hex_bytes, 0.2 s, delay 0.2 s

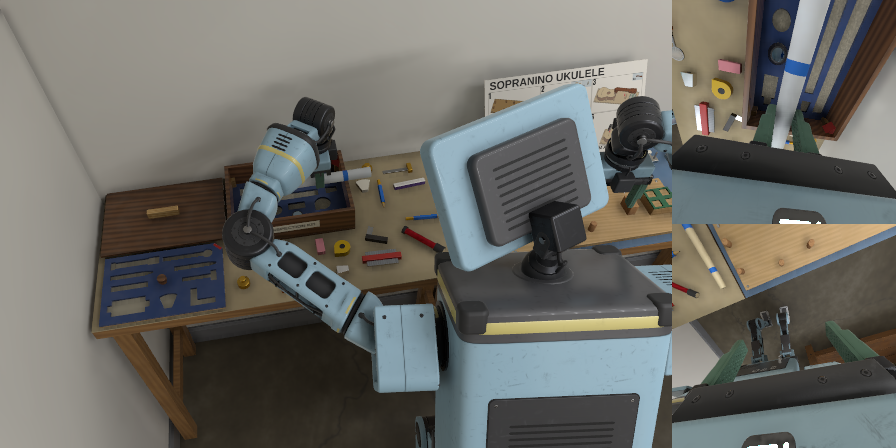R 501 911 762, 0 100 0, 100 0 3, 110. L -72 1046 966, 0 100 7, -16 -7 98, 23. Base. Camera 1183, -2 79 62, 100 3 0

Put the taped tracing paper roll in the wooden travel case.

8008008008008008000009559A49B37DF7FC81DCF6800800800
